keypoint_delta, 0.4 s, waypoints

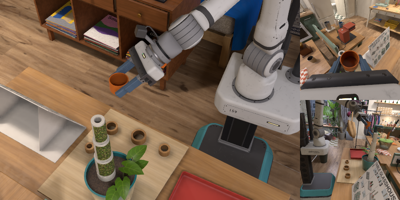R -79 665 644, -77 58 -26, -32 -1 95, 51. Camera 1135, 1 75 66, 100 -1 0

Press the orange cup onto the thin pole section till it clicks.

R450505444496500511504500493
